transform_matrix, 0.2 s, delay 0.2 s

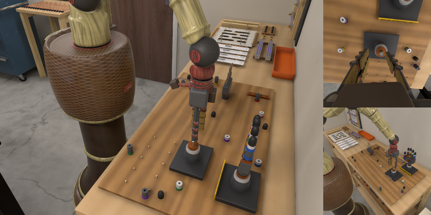R 597 -183 146, 0 0 -100, 21 -98 0, 48. Base. Camera 782 -795 693, -37 72 -58, 89 46 0
matrix: 0.979 0.205 -0.001 0.597 0.205 -0.979 0.001 -0.183 -0.001 -0.001 -1.000 0.146; gripper: 0.048
base: 0.000 0.000 0.000

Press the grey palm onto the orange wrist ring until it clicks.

matrix: 0.885 0.465 0.001 0.595 0.465 -0.885 0.001 -0.095 0.002 -0.001 -1.000 0.201
